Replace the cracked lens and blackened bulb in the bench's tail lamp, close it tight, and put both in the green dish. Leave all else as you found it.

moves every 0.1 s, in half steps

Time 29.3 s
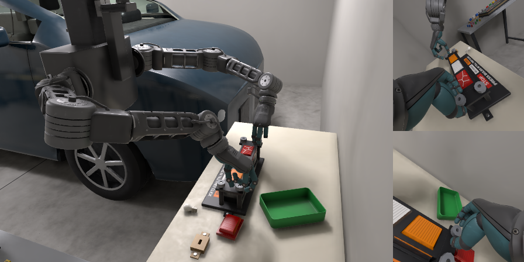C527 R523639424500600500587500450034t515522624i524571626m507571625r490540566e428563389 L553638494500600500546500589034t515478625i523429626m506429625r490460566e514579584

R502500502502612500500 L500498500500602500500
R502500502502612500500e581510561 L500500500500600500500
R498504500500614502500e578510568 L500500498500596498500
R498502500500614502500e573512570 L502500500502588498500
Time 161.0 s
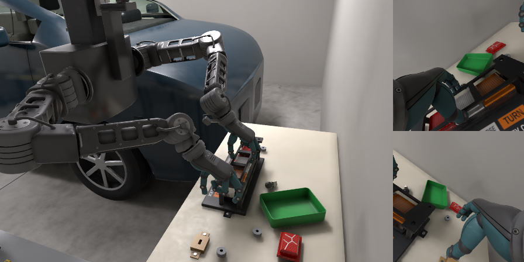C527 R506630405500600500592500462074t515502624i524591626m506592625r490540566e400568378 L532637461501600500408501539053t515489624i523420626m507421625r490457556e513558557

L502504500
L504504499
L502502502
L501502504
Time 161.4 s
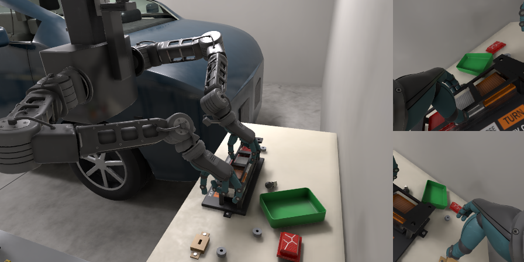C527 R506630405500600500592500462074t515502624i524591626m506592625r490540566e400568378 L532637462501600500408501539053t515489624i523421625m507421625r490457556e513558557

R502500500 L498502502
L496502499
L495500497
L497500496
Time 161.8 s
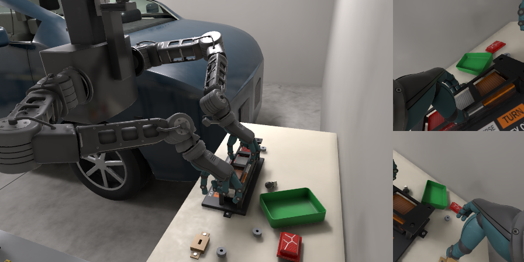C527 R506630405500600500592500462074t515502624i524591626m506592625r490540566e400568378 L532638462501600500408501538053t515489624i523421625m507421625r490457556e513559557

L501500496
L503502495
L502506498t500483498i501507499
L500508500
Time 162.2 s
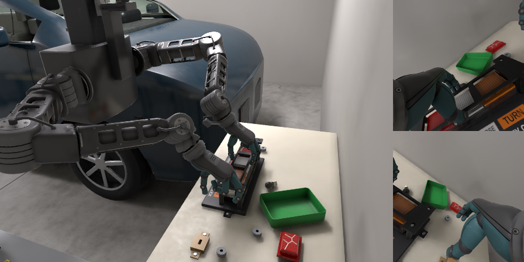C527 R506630405500600500592500462074t515502624i524591626m506592625r490540566e400568378 L532639461501600500408501538053t515489624i523421625m507421625r490457556e513559557

L500510502
L502510502
L500508502
L498504500
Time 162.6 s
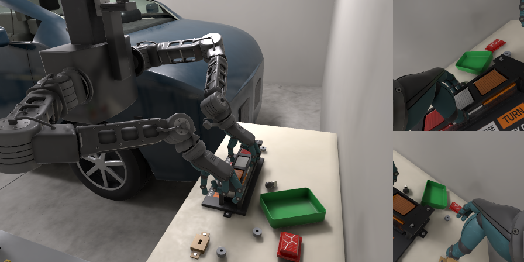C527 R506630405500600500592500462074t515502624i524591626m506592625r490540566e400568378 L532640462501600500408501538053t515489624i524421625m507421625r490457556e513560557

R500500500
L497502496
L499502496
L501502496
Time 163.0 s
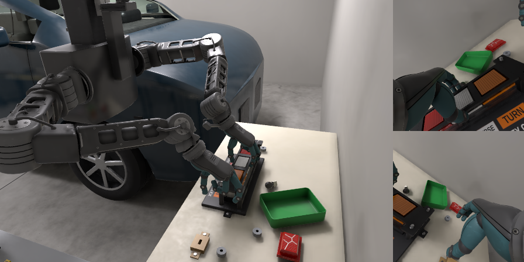C527 R506630405500600500592500462074t515502624i524591626m506592625r490540566e400569378 L532641461501600500408501538053t515489624i524421625m507421625r490457556e513560557

L502504498
L500506500
L500508500
L500508500
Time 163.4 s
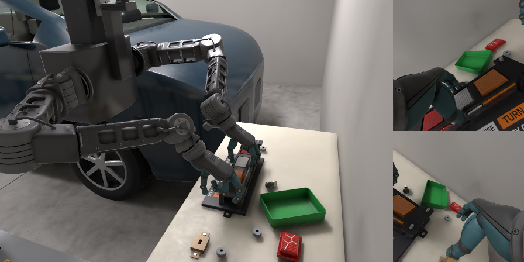C527 R506630405500600500592500462074t515502624i524591626m506592625r490540566e400569378 L532641461501600500408501538053t514489624i524421625m507422625r490457556e513561557

L498508500
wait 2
L498504500t501491499i500503500m500504499
L498500500500498500500t500501500i500501500m500501500
L498500500500500500500t500502500i500498500m500498500
Lt500504500i500496500m500496500
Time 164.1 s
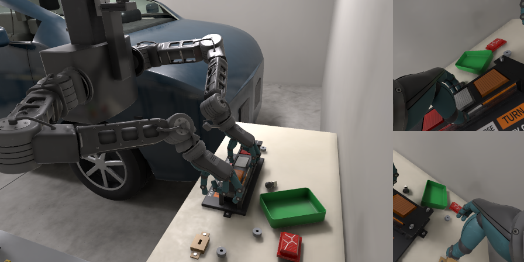C527 R506630405500600500592500462074t515502624i524591626m506592625r490540566e400569378 L532642461501600500407501538056t515492624i524421625m507421625r490457556e513561557

Lt500505500i500492500m500492500r500501502
Lt500504500r500501505
Lt501500500r500501506
Lt500498500r500501506
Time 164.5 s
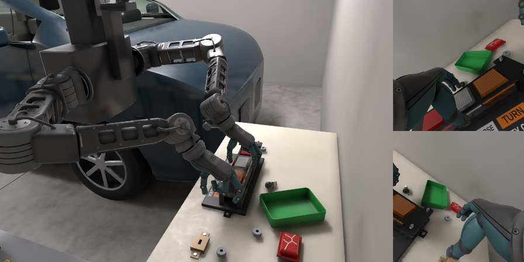C527 R506630405500600500592500462074t515502624i524591626m506592625r490540566e400569378 L532641461501600500408501538068t515496624i524413625m507413625r490458560e513561557

Lt500498500r500501505
hold
R500498498t500507500i500496500m500494500 L500496500r500501502
R499486494500498502500t500513500i500490500m500488500 L500478502e499480504
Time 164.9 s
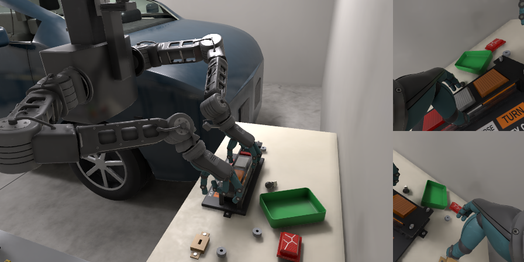C527 R506630405500600500592500462072t515503624i524590626m506591626r490540566e400568378 L532641461501600500408501538066t515494624i524413625m507413625r490460565e513561557

R500476486500492500500t500512500i500490500m500488500 L504458512500498500500r500500501
R501488478500470500500t500504500i500491500m500495500 L512456545500486500500
R500512472498446502500t500503500m500496500 L518468580500474502500
R497530468498434502500t500503500i499499500 L521478602500466502500e506482572
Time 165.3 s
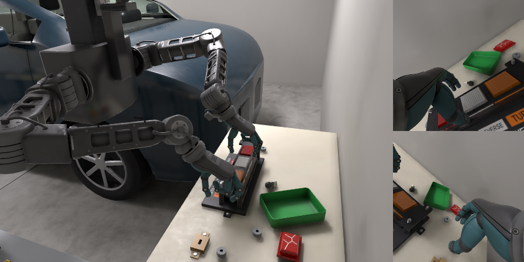C527 R506629401499600500598501481051t515514624i524579626m506580626r490540566e397568378 L534634470501600500404501530066t515494624i524413625m507413625r490460566e513556564

R499536464500434500500t501514498i499495499m500491498r500500498 L524486610500464500500e502482572
R499538462500438498500t500504499i500497499m500497499r499500500 L526492611500462500500e499486575
R499538462500440500500t500497500i501500500m500502500r500500501 L524498614502462502500e495492577
R499538464498440500500i500502500r500500501 L524498614502462502500e492498574
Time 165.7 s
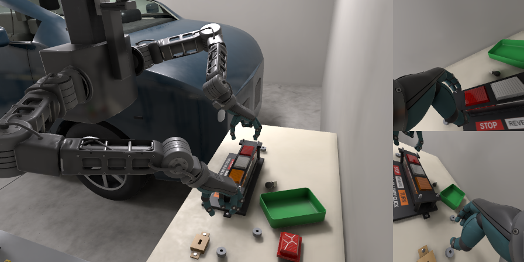C527 R506636393499600500597500526040t515520623i524576625m506575625r490540566e396571378 L539631493500600499400500503066t515494624i524413625m507413625r490460566e513553581

R501538464498438500500t500496501 L524504612502464500500e490502572
R499540464500434500500 L523520606500466500500e489512566
R499542464500432500500 L522540596500468500500e490518558
R499536468498436500500 L517564574502474502500e495526537
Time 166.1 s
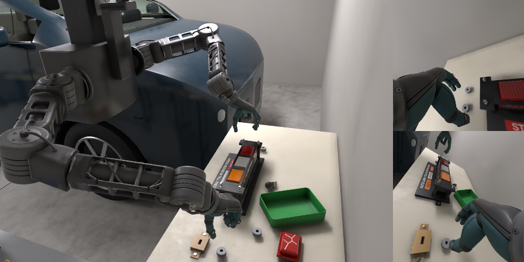C527 R506644386500600501575500566047t515516624i523577625m506578625r490540566e404576379 L543636515500600500402500478066t515494624i524413625m507413625r490460566e511555595

R500530474498442500500 L511574551502482500500e500530516
R499526480498462500500 L506564529500490500500
R498524484500484500500 L504542516
R499516490 L501520506
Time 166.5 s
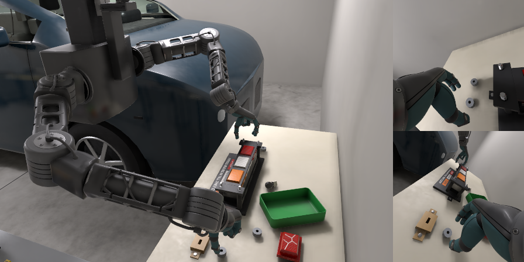C527 R506650381500600500553500584047t515516624i523577625m506578625r490540566e413581383 L545648523500600500405500470066t515494624i524413625m507413625r490460566e511561597

R499508496 L500508502
hold
hold
hold
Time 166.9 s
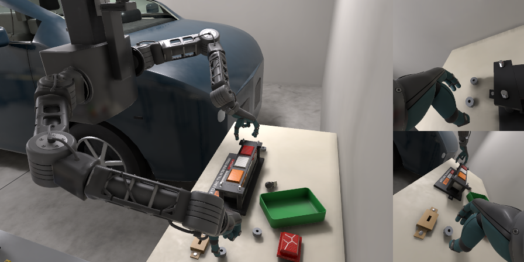C527 R506651381500600500554500584047t515516624i523577625m506578625r490540566e414581383 L545649523500600500405500470066t515494624i524413625m507413625r490460566e511561597

R499514506t500506500i500496500m500495500 L503516493t500494500i500505500m500505500
R496530515 L508530487
R496538515t500506500i500496500m500495500 L508538487i500505500m500505500
R497538508t500505500i500496500m500495500 L505538493500498500500t500496500i500505500m500505500
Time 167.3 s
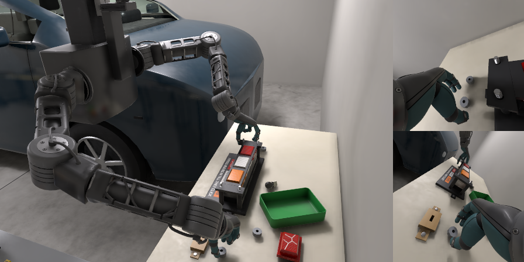C527 R505657383500600500554500584036t515522624i523573625m506573625r490540566e413583383 L546655521500600500405500470055t515488624i524418625m507418625r490460566e512564594

R501534504t500504500i500496500m500495500 L502534498t500496500i500505500m500505500e505510481
R500528502t500504500i500496500m500495500 L502528500t500496500i500505500m500505500e504506485
R500516502t500504500i500496500m500495500 L502516500500502500500t500496500i500505500m500505500e501508494
Rt500504500i500496500m500495500 Lt500496500i500505500m500505500e500506500
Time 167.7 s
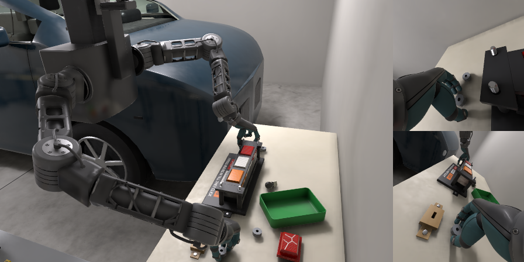C527 R506661383500600500554500584026t516526625i523568625m506566625r490540566e415585384 L547660521500600500405500470044t515483624i524425625m507425625r490460566e513566592

Rt499505500i500496500m500495500 Lt500496500i500505500m500505500
Rt500505500i500496500m500495500 Lt500496500i500505500m500505500
Rt500501500i500496500m501500500 Lt500496500i500505500m500505500
Ri500496500 Lt500496500i500505500m500505500
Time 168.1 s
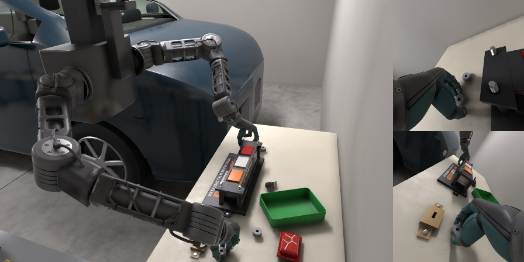C527 R505661383500600500554500584022t516527625i524564626m506563626r490540566e415585384 L547660521500600500405500470033t515479624i524431625m507431625r490460566e513566592

R500504500500500500500t500507498i500499500m500497499 Lt500496500i500505500m500505500
Rt500514497i499497499m499494498r500500497 Lt500496500i500505500m500505500
Rt501518495i499494498m499492497 Lt500496500i500505500m500505500
Rr500500497 Lt500496500i500505500m500505500
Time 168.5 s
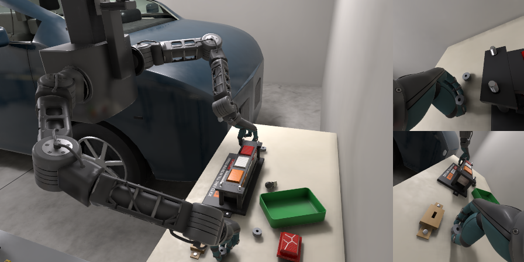C527 R505661383500600500554500584019t515529625i524564625m506563625r490540563e415585384 L547660521500600500405500470023t515474624i524437625m507437625r490460566e513566592

Ri499493497m500492497r500500497 Lt500495500i500505500m500505500
Ri499493498 Lt499500500i500505500m500499500
Rr500500497 L498500500500498500500t500497499i500501499m500501499
R498502502 Lt501492498i499502499m499504498r500500499
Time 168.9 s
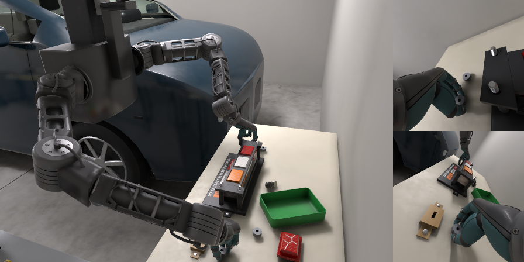C527 R506661383500600500554500584018t515530624i524564625m506562625r490540560e415585384 L546660521500600500405500469021t515474624i524440625m507438625r490460566e513566592

Ri499492498r500501497 Lt502486497i499504498m499507498r500500497
Lt501488497m500506498
Li499505498r500500497
Rr500501498 L500498500r500500497
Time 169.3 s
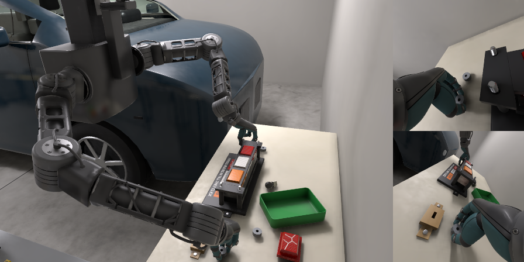C527 R505661383500600500554500584018t515530624i524564625m506562625r490541558e415585384 L546660521500600500405500469019t515473624i524440625m507438625r490460563e513566592

R498496502 L500492500i499505499
R499474504 L500474500r500500497
R502450512500494500500 L500454498t500488497
R505438536500468500500 L496432484500490500500i499506498m499506497r500499497
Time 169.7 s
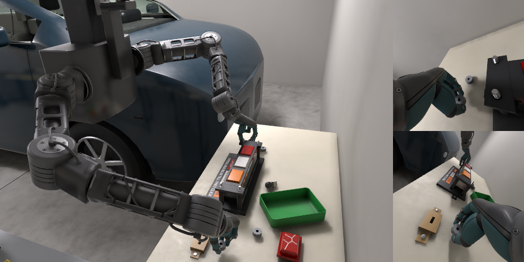C527 R505655385500600500550500586018t515530624i524564625m506562625r490542556e413583383 L546653521500600500405500469019t515473624i524440626m507438625r490460559e513564593

R507436566500440500500 L492416473500478500500m499507497r500499497e501464480
R511436589500422500500e557476518 L486406460500470500500t501487497e506462455
R510438598498416502500e566474527 L483408452500464500500t501486497i499506498r500499498e506466443
R510438602498412502500e574474534 L477430439502452500500t501485496e508478418
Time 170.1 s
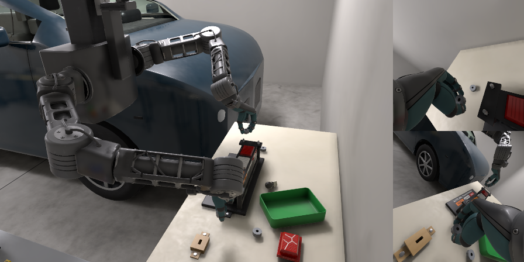C527 R507642403500600499497501600018t515530624i524564625m506562625r490542556e423579386 L543635512500600500415500447018t515473624i524440625m506438625r490458556e513557586

R508444602500412502500e575478542 L474458431502442500500r500498499e505496396
R508454602500412502500e574484548 L475484437500448500500m500508497
R508468598500416502500e570488553 L481500454500462500500
R508486582500430502500e562492550 L489514477500478500500
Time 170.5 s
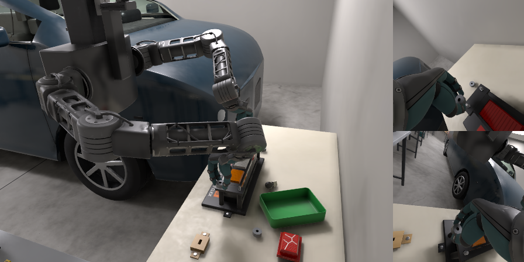C527 R509633424500600500440500580018t515530624i524564625m506562625r490542556e438575396 L539631501500600500437500422018t515472624i524440625m506438625r490456555e514557568

R504498556500448502500t502514496i498491497r500501500e544492538 L494518489500492500500
R502512530500470500500e523504523 L497514494
R501518518e512506510
R501514508e503506504
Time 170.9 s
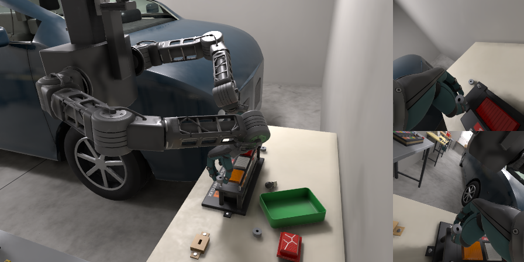C527 R509635430500600500426500567018t516529624i524564625m506562625r490543556e444575401 L538634500500600500438500421018t515472624i524440625m506438625r490456555e514559565

R500506502
hold
hold
R500506502 L502508502
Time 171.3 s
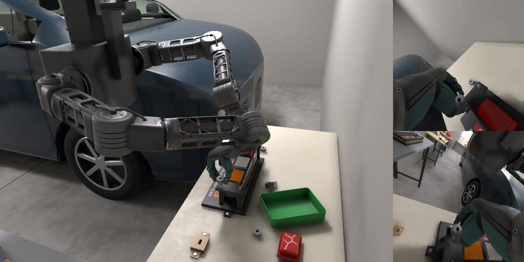C527 R509636430500600500426500568018t516529624i524564625m506562625r490543556e444576402 L538634500500600500438500421018t515472624i524440625m506438625r490456555e514559565

R500510502 L504512501
R498510502 L502510502
L500504500
R498506500
